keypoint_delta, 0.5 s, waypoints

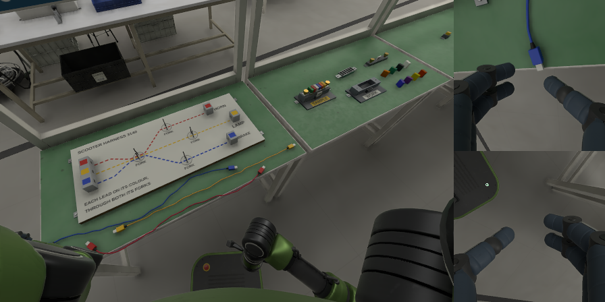R 95 776 90, 13 94 32, 28 -35 90, 31, tips 0 -25 145, 12 24 147, -12 24 147. L -732 776 82, -9 96 26, 20 28 -94, 31, tips 0 24 145, 12 -24 147, -12 -24 147. Base. Camera 901, 0 84 54, 100 0 0

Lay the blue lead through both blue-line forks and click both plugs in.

R471510665489480568463462553t500500500i500500499m500500499 L525503479475495531451474524t500500500i500500500m500500500 B500500500
